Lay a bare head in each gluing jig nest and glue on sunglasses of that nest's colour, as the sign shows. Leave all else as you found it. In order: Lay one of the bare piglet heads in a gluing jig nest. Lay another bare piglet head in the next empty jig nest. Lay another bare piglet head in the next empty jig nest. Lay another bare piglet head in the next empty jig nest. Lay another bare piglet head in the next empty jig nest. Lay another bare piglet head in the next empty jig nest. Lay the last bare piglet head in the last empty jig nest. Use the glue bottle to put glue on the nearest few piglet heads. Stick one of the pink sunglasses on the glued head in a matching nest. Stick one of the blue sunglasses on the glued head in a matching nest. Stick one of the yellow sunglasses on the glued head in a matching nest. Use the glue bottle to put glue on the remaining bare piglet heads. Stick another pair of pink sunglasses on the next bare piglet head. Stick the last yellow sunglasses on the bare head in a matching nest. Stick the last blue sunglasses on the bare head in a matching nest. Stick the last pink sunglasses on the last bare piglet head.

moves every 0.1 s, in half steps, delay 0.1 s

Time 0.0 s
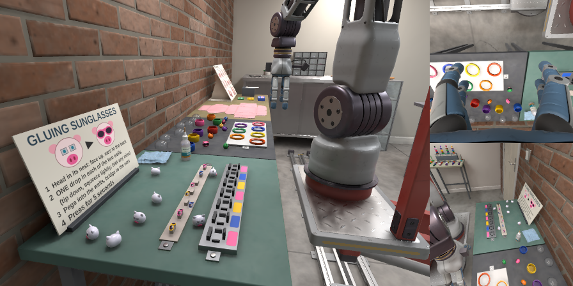C519 R558540475500600500482499402126t518426647i518574647m482574647r482426647e582426400

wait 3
Re500508494
R500498500
Re501516487
Re501518487
Re500524485
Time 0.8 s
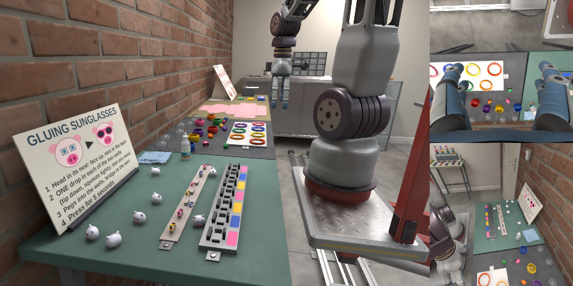C519 R558540475500600499482499402126t518426647i518574647m482574647r482426647e582427399

Re500526485
Re500530483
Re500532483
Re501534481
Re501536481
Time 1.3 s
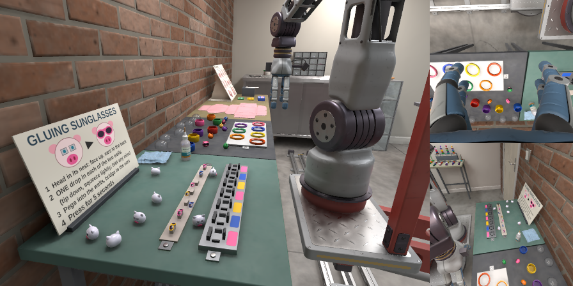C519 R558540476500600500482500402126t518426647i518574647m482574647r482426647e583434395

Re501540481
Re501542481
Re501544481
Re500546483
R500498500e502548484
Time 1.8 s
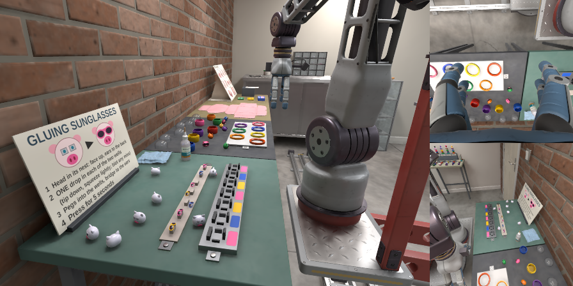C519 R558540476499600500482500402126t518426647i518574647m482574647r482426647e583445391

Re501548486
Re503546488
Re502546490
Re504546491
Re503546493
